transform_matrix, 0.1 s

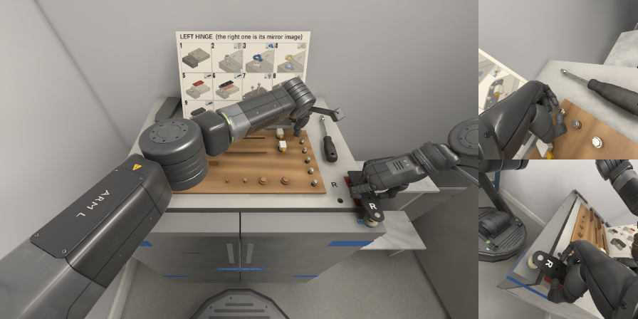R 377 -329 23, 3 -1 -100, 0 100 -1, 26, tips 16 19 107, 16 74 108, 6 45 63, -10 43 56, -22 42 51. L 635 -208 26, 8 -4 -100, -87 49 -9, 8, tips 18 -30 106, 18 -63 108, 6 -43 74, -10 -40 66, -22 -39 59. Base. Head 0 43. Camera 131 -4 464, 65 0 -76, 0 -100 0
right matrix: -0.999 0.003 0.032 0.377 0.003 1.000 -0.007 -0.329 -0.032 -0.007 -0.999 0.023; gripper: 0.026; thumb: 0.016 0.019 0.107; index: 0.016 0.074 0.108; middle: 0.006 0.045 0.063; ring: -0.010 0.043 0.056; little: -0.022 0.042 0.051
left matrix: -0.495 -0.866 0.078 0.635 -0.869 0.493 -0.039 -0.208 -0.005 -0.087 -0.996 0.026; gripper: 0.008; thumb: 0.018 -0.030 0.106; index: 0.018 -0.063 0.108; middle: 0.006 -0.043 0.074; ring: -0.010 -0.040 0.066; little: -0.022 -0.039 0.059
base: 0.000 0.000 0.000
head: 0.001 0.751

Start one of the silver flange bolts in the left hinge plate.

right matrix: -0.999 0.003 0.034 0.377 0.003 1.000 -0.007 -0.329 -0.034 -0.007 -0.999 0.018; gripper: 0.011; thumb: 0.017 0.030 0.103; index: 0.018 0.064 0.105; ring: -0.010 0.042 0.056
left matrix: -0.495 -0.865 0.079 0.634 -0.869 0.493 -0.039 -0.207 -0.005 -0.088 -0.996 0.021; index: 0.018 -0.064 0.108; ring: -0.010 -0.040 0.067; little: -0.021 -0.039 0.059
